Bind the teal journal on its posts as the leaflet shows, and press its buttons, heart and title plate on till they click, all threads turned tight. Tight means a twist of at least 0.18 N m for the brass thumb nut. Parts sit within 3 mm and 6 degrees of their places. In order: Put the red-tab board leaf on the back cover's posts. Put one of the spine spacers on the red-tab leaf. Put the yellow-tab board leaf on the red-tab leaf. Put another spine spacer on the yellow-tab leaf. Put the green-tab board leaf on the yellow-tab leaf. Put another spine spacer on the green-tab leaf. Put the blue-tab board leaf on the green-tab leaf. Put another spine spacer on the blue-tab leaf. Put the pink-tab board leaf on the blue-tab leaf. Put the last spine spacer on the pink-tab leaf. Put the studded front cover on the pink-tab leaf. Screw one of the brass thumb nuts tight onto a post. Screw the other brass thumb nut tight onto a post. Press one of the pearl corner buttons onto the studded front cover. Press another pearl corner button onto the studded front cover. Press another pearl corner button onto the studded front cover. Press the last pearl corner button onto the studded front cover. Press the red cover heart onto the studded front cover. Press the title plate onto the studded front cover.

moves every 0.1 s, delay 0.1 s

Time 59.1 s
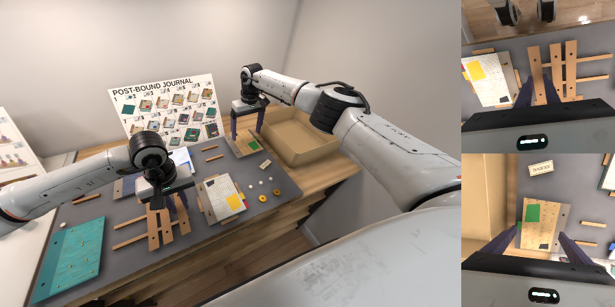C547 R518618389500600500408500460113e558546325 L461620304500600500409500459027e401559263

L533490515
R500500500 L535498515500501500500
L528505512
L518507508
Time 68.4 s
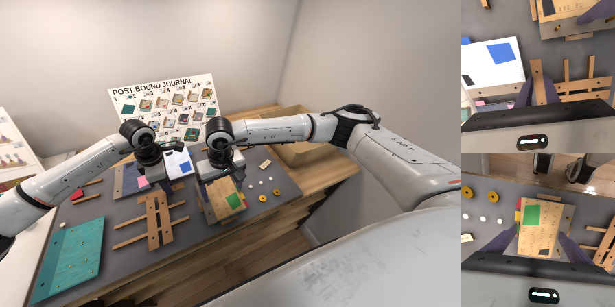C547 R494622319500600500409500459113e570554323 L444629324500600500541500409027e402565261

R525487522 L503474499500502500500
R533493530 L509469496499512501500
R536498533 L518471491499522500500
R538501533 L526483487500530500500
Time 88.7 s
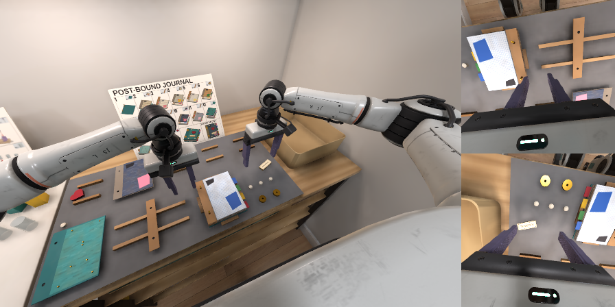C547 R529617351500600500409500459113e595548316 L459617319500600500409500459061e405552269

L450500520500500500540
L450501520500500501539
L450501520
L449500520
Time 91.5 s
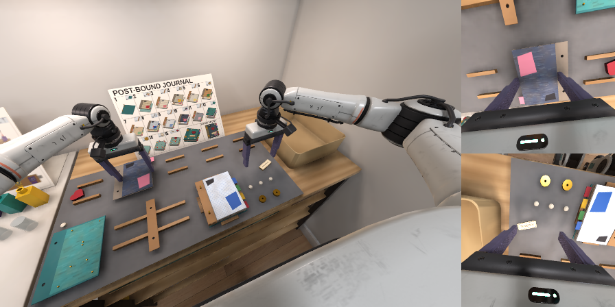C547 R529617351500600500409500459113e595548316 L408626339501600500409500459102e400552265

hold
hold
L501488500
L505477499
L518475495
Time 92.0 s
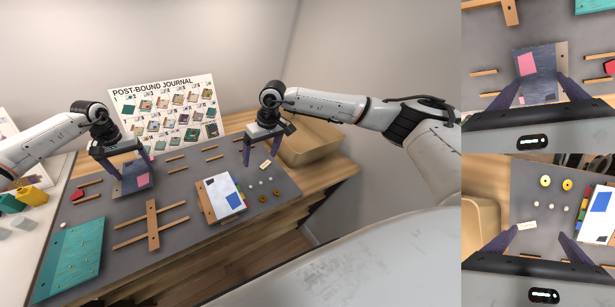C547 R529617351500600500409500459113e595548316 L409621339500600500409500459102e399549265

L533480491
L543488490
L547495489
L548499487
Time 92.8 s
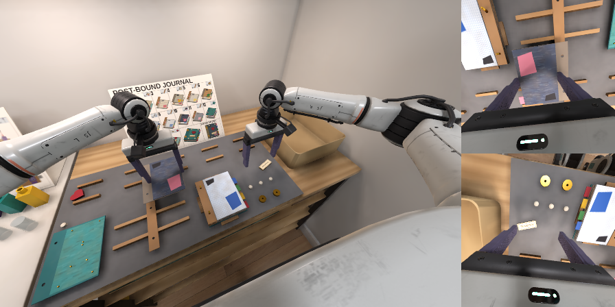C547 R529617351500600500409500459113e595548316 L448615330500600500409500459102e404550269

L548499488500500500500
L548500488
L548500488
L548500488
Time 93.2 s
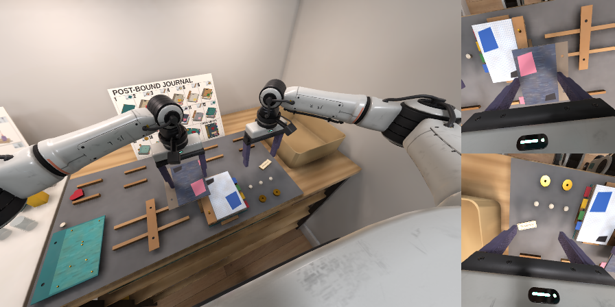C547 R529617351500600500409500459113e595548316 L470615325500600500409500459102e414551274

L547500488
L544501489
L538502491
L528504494
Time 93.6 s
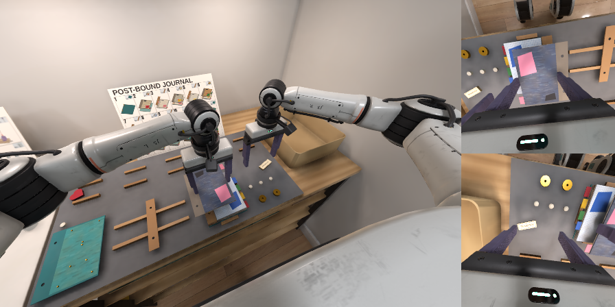C547 R529617351500600500409500459113e595548316 L489616320500600500409500459102e427551278

L519506496
L509505498
hold
hold
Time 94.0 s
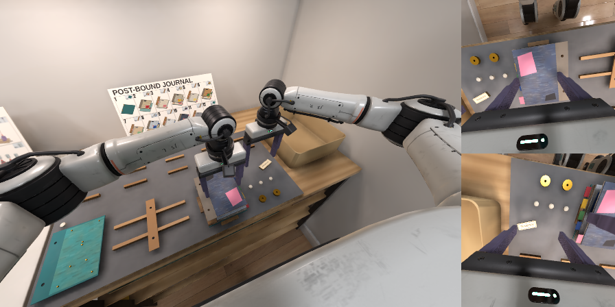C547 R529617351500600500409500459113e595548316 L494618319500600500409500459102e430552279

L500499500500501500500
hold
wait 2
L500500500
L500502500
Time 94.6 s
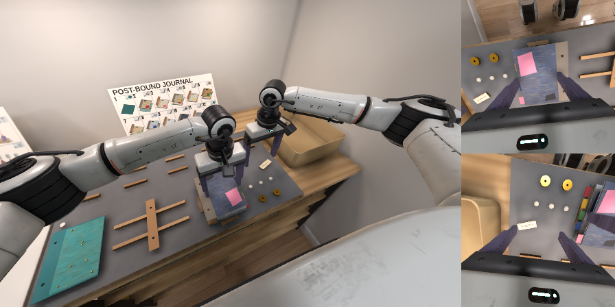C547 R529617351500600500409500459113e595548316 L494617319500600500409500460102e430552279

L500506500
L499510500
L500511500
L500511499
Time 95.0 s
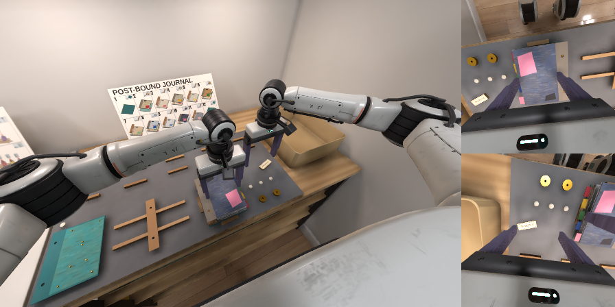C547 R529617351500600500409500459113e595548316 L494621319500600500409500460102e430554279

L500507499
hold
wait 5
L500500500500500500511
hold
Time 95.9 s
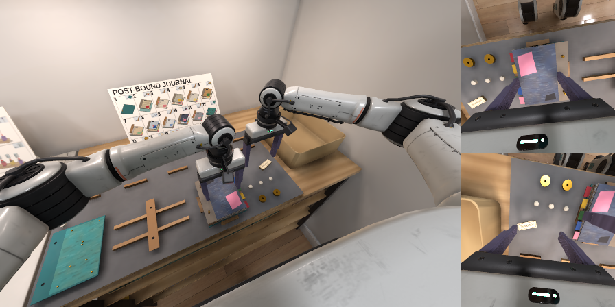C547 R529617351500600500409500459113e595548316 L494623319500600500409500460102e430555278

hold
hold
L499494500
L497485499
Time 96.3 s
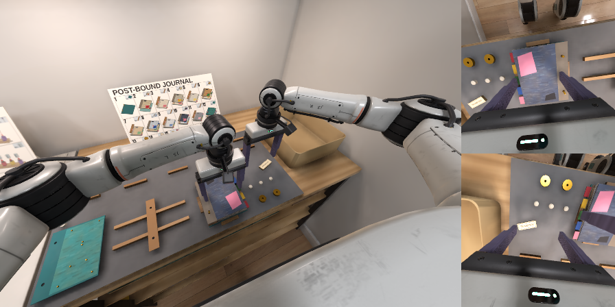C547 R529617351500600500409500459113e595548316 L494622319500600500408500460113e430554279

L488482495500500500460
L474489488500499500460e472500492
L462496483500499500460
L456499480
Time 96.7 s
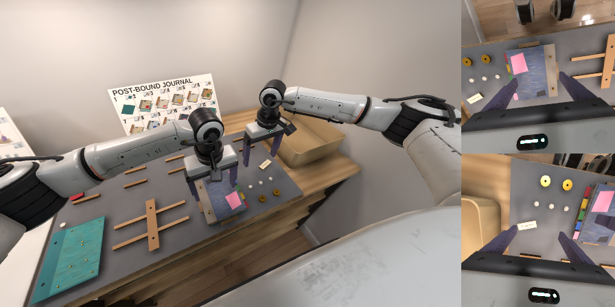C547 R529617351500600500409500459113e595548316 L483617314500600501409501459101e418554275

L454500479499500500460
L453501478499500501460
L453501478499500501462
L453501478
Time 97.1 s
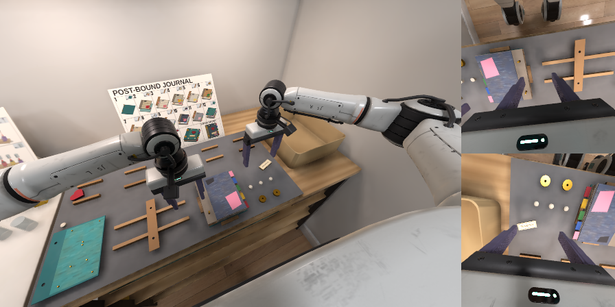C547 R529617351500600500409500459113e595548316 L463617305500600501409501459054e399553264

L453501479
L455501480
L462501483
L471500487
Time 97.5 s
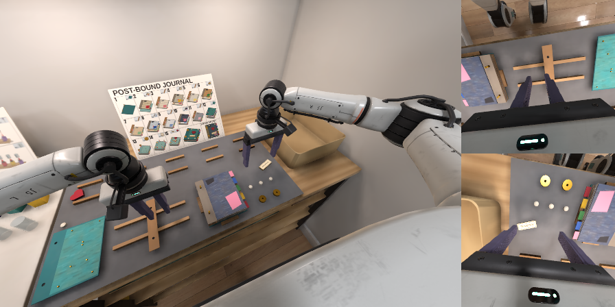C547 R529617351500600500409500459113e595548316 L444617296500600501409501459035e384552248

L482500492
L493500496
hold
L500500500
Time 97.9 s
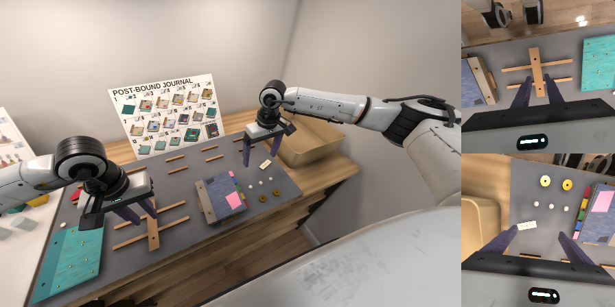C547 R529617351500600500409500459113e595548316 L439617293500600501409500459035e382552244

hold
hold
L500507501
L501514502
L501516502
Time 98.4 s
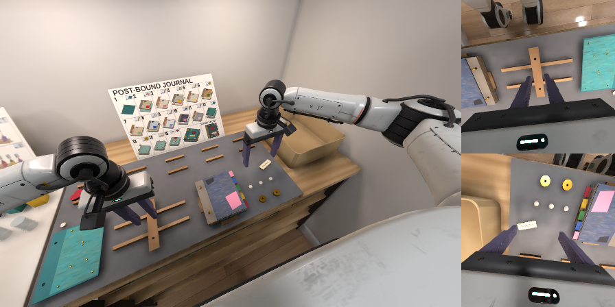C547 R529617351500600500409500459113e595548316 L439619294500600500409500459035e382553245

L500514502
L500512501
L500511500
L500507500
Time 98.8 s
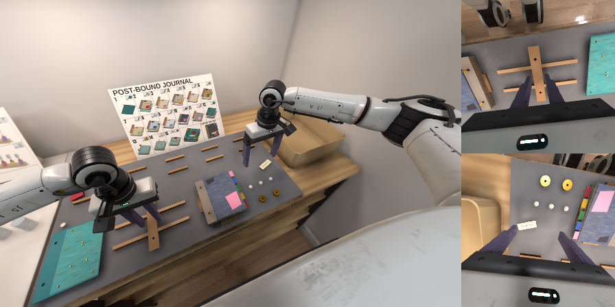C547 R529617351500600500409500459113e595548316 L439625294500600500409500459035e383556244

L500502500
hold
L500500500500500500481
L500500500
hold
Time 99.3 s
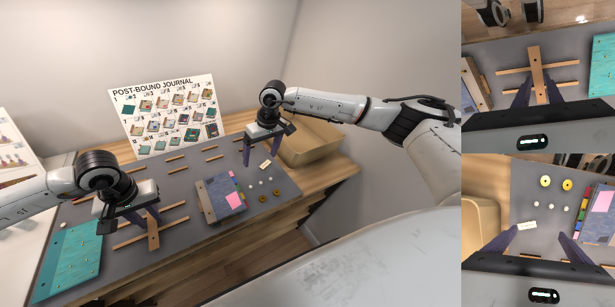C547 R529617351500600500409500459113e595548316 L439627294500600500409500459031e383556244

hold
hold
hold
L501488500
L505477502
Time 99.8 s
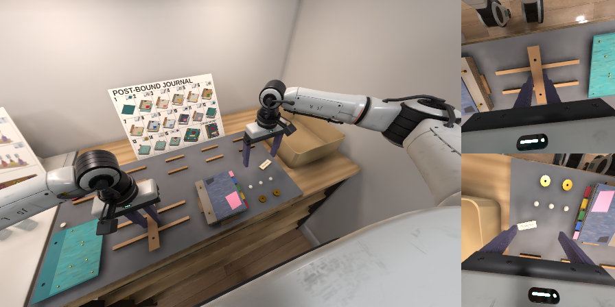C547 R529617351500600500409500459113e595548316 L439625294500600500409500459027e383555245

L518476508
L531481514499500500500
L539488518
L543495519
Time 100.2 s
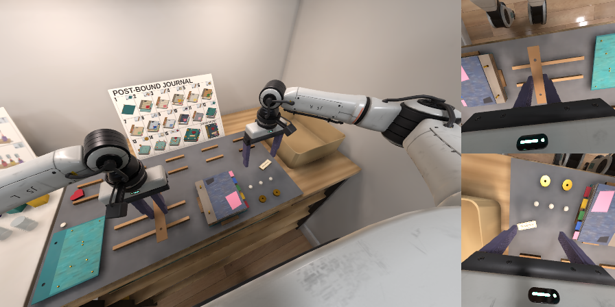C547 R529617351500600500409500459113e595548316 L451616300500600499409500459027e391553256

L545499519
L544500520
L541501518
L536502515
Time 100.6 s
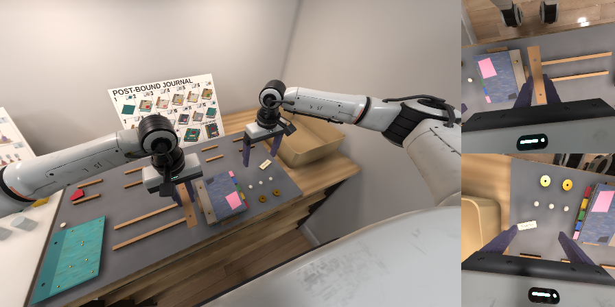C547 R529617351500600500409500459113e595548316 L470616308500600499409499459027e407553269

L526504512
L517506508
L508505504
L502502501
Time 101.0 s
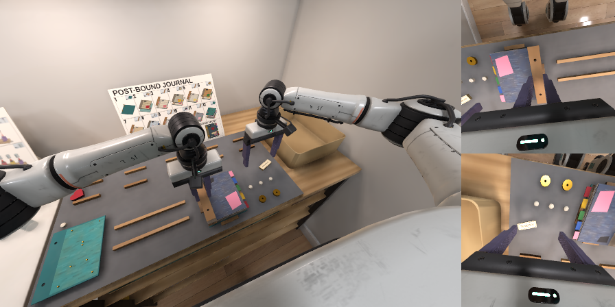C547 R529617351500600500409500459113e595548316 L479618312500600500409500459027e415554273

hold
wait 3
L499501500
L499505500
L500509500
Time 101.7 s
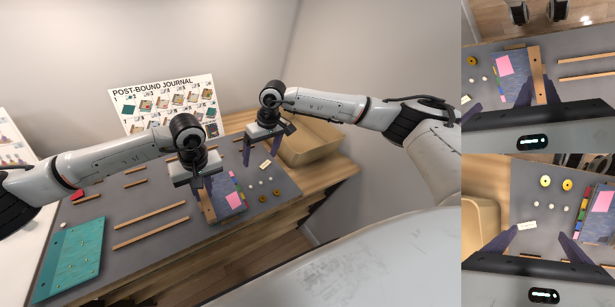C547 R529617351500600500409500459113e595548316 L479619312500600500409500459027e414554273

L500510501
L500508501
L500505500
hold
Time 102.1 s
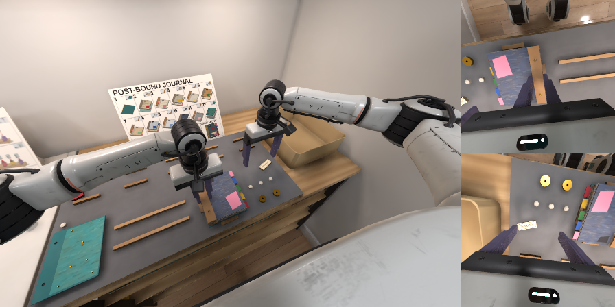C547 R529617351500600500409500459113e595548316 L479622312500600500409500459027e415556273

hold
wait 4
L500500500500500500510
hold
hold
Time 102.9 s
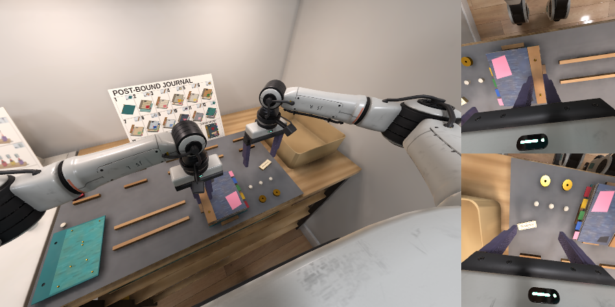C547 R529617351500600500409500459113e595548316 L479623312500600500409500459037e415556273

hold
R500500492500498500460 L499495499
R500500479500494500460 L497485499
R500501466500490500460 L487482495500500500540
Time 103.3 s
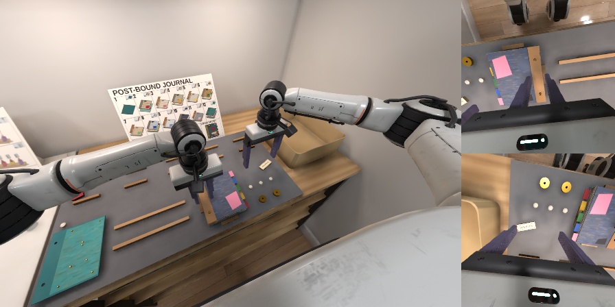C547 R529617347500600500411500455113e597548315 L478620312500600500409500459037e414554273

R499501455500486500500 L471490489500500500540
R498500448499484500460 L459497484500500500540
R499500447499484500460 L453499481500500499500
R500501454499486500464 L450500480
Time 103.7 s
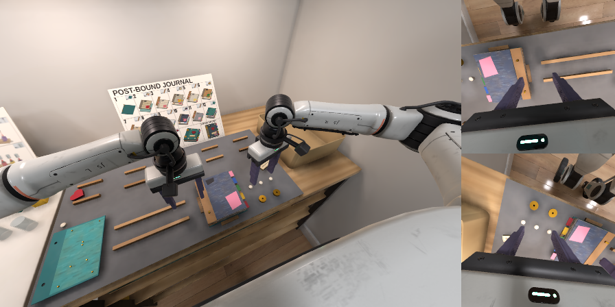C547 R529617325500600501423501436063e603549311 L462617305501600501409501459077e398553263

R499501466499489500500 L449501479
R499501479499493500500 L450501480
R500500491 L450501480
L450500480500500500500
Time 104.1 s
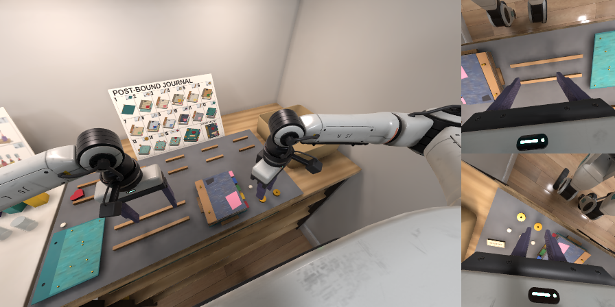C547 R529618315500600501431500427037e604549310 L439617296501600501409501459098e382551245

L450500480
L449500480
L449501480499500500500
L450501481
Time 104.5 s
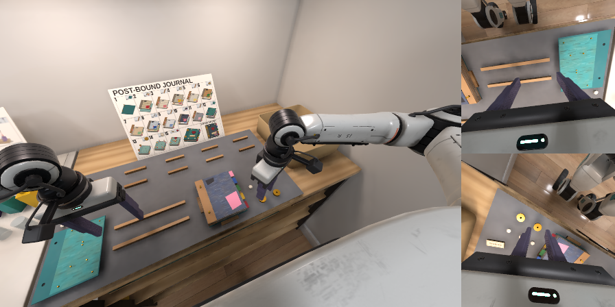C547 R529617315500600500431500428037e604549310 L416617287502600501409502459098e372549224

L450500481
L450500480
L451500481500500500500
L458500484
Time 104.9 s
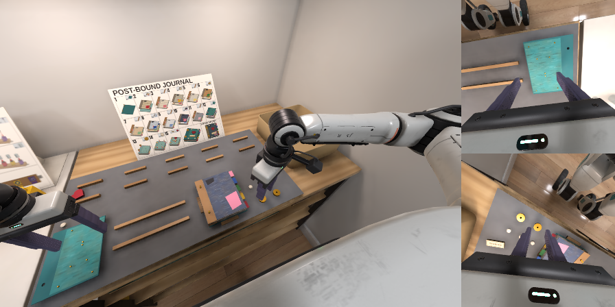C547 R529617315500600500431500428037e604549310 L394617278503600501409503459098e369545206

L468500487
L480500492
L492500497
hold
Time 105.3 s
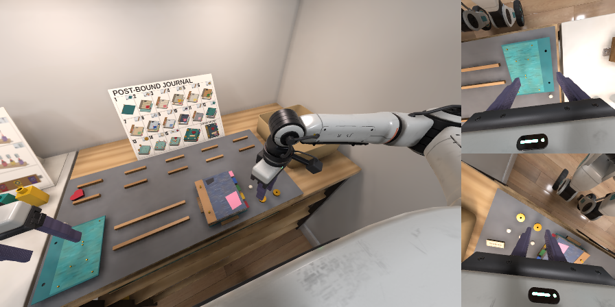C547 R529617315500600500431500428037e604549310 L385617274503600501409503459098e369544200

hold
hold
hold
L500507501
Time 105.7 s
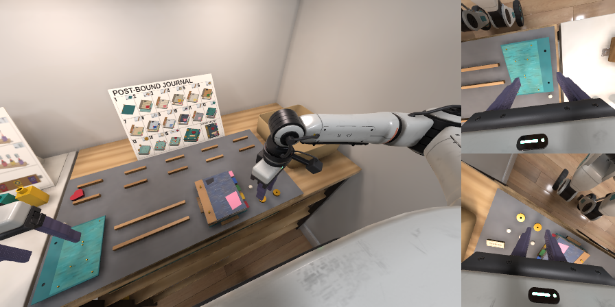C547 R529617315500600500431500428037e604549310 L385617274502600501409502459098e369544200

L500514501
L500516500
L500514501
L500513500
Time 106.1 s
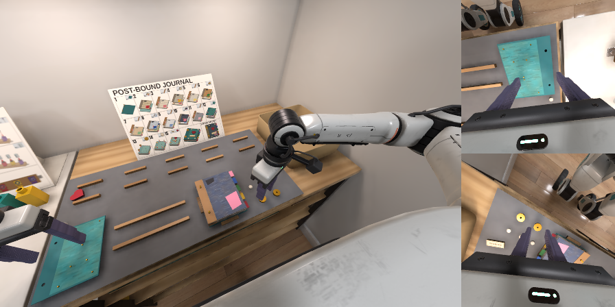C547 R529617315500600500431500428037e604549310 L385624275502600501409502459098e370546201

L500511500
L500506500
hold
hold
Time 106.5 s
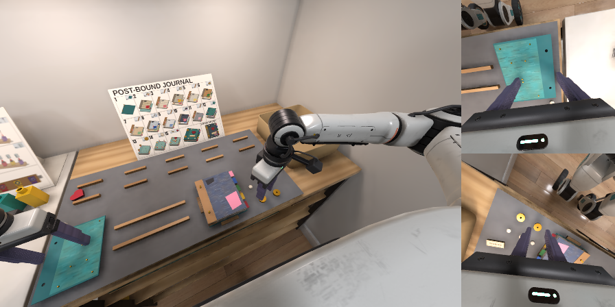C547 R529617315500600500431500428037e604549310 L385627275502600501409502459098e370546201

L500500500500500500479
hold
hold
hold
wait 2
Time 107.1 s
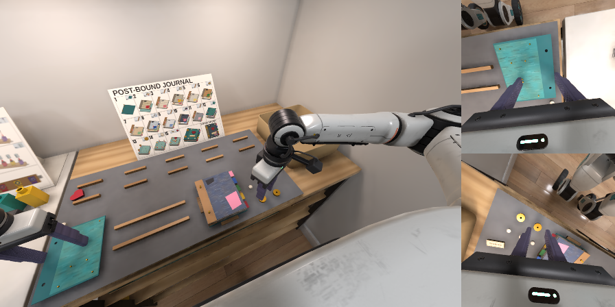C547 R529617315500600500431500428037e604549310 L385627275502600501409502459087e370546201

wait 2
L502488501
L507476503
L521474509
L536479516
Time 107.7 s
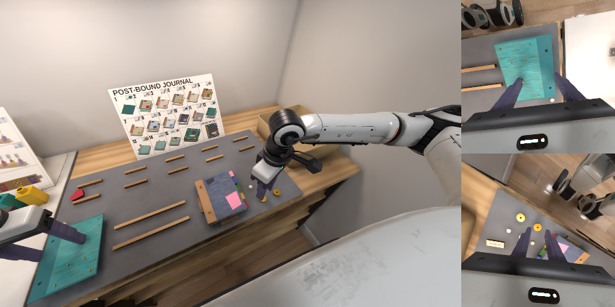C547 R529617315500600500431500428037e604549310 L387620276502600501409502459087e370545203

L544489520
L547496521500500499500e504505537
L548499521e507505540
L549500521e510506542
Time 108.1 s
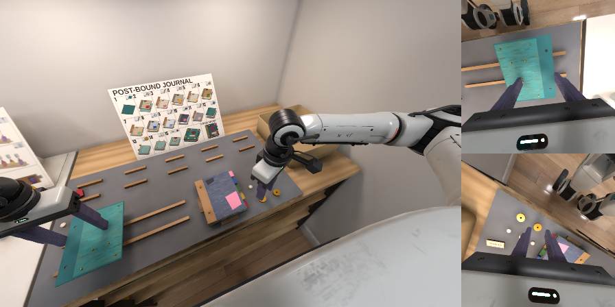C547 R529617315500600500431500428037e604549310 L407615285502600501409502459087e371548220

L549500521
L548500522
L548500522
L549500521
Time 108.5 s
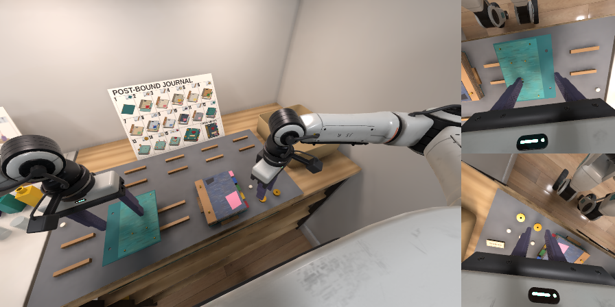C547 R529617315500600500431500428037e604549310 L429615295502600501409502459087e379551240

L549500521
L548500521
L548499522
L549499522
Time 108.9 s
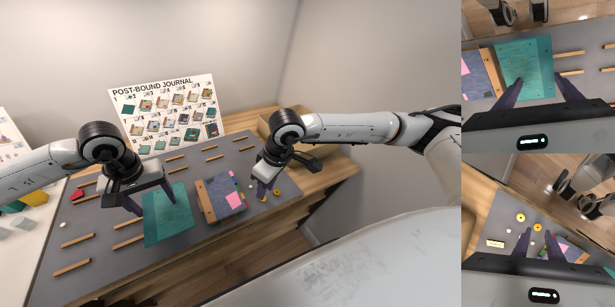C547 R529617315500600500431500428037e604549310 L450616304502600500409502459087e393553258

L549500522
L548500521
L545501519
L540502518
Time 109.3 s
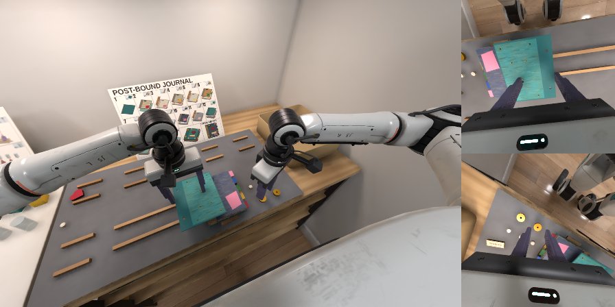C547 R529617315500600500431500428037e604549310 L472615314502600500409502459087e411553272

L530504514
L520506509
L509505504
L502502501
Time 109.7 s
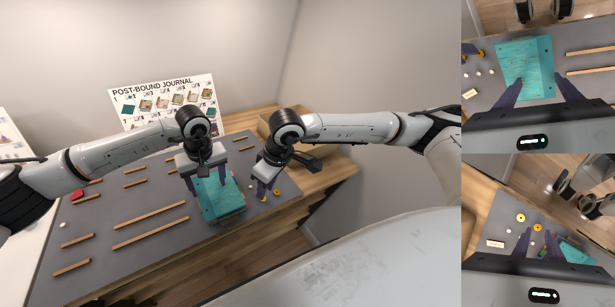C547 R529617315500600500431500428037e604549310 L484618319503600501409503459087e420553276

hold
hold
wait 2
L500501499
L500505500
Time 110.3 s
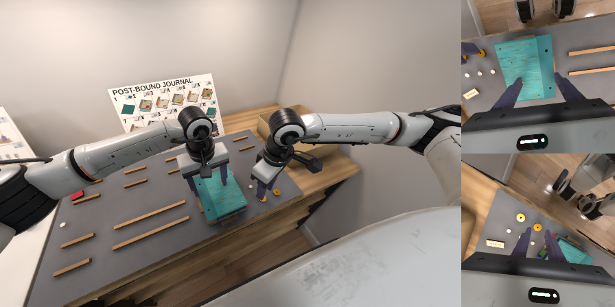C547 R529617315500600500431500428037e604549310 L484618319503600501409503459087e420553276

L500508500
L501509500
L501509500
L500505500
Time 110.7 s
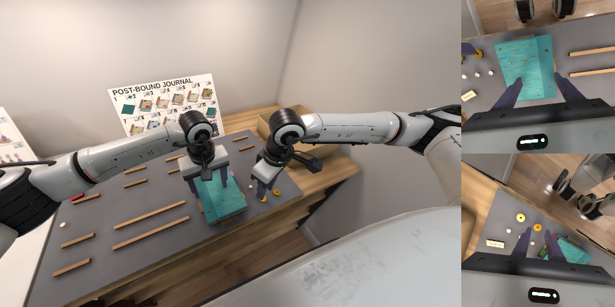C547 R529617315500600500431500428037e604549310 L484621319503600501409503459087e420555275

hold
hold
hold
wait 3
R501510500
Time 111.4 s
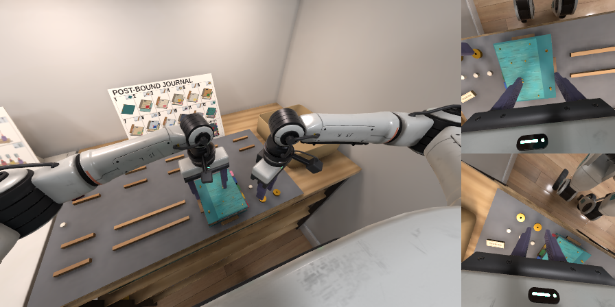C547 R529617315500600500431500428037e604549310 L484622319503600501409503459087e420555275

R501519500
R501520501
R500517500
R500515500
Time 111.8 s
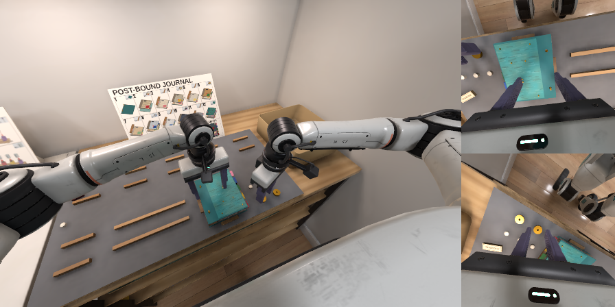C547 R529624315500600500431500428037e604552310 L484622319503600501409503459087e420555275

R500513500e497500501
R500508500e498499501
R500502500500500500500
hold
